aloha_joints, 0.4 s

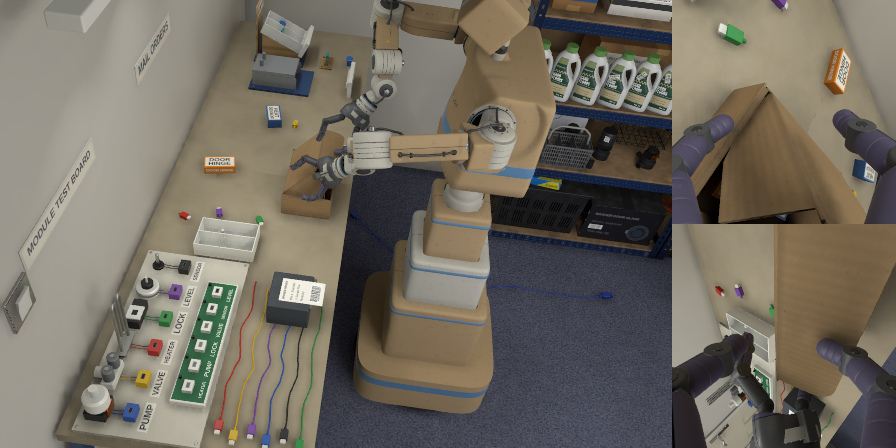R joints 95 3 -102 107 -65 -38 4, 435 12 207, 58 31 -76, -80 0 -60, 53, tips 0 -36 146, 0 33 146. L joints 93 19 -129 107 -25 -54 -59, 503 117 136, 74 -20 -64, 47 -52 71, 76, tips 0 46 146, 0 -47 147. Torso joints 567. Base. Camera 330 1589 1428, 3 -71 -70, -99 -12 8
[1.615, 0.327, -2.247, 1.864, -0.441, -0.941, -1.023, 0.61, 0.000, 0.046, 0.146, 0.000, -0.047, 0.147, 1.666, 0.054, -1.784, 1.868, -1.140, -0.666, 0.061, 0.42, 0.000, -0.036, 0.146, 0.000, 0.033, 0.146, 0.567, 0.000, 0.000, 0.000]

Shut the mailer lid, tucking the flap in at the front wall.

[1.593, 0.240, -2.137, 1.286, -0.458, -0.205, -1.299, 0.62, 0.000, 0.048, 0.146, 0.000, -0.047, 0.147, 1.662, 0.057, -1.786, 1.871, -1.137, -0.671, 0.058, 0.46, 0.000, -0.037, 0.146, 0.000, 0.039, 0.147, 0.567, 0.000, 0.000, 0.000]
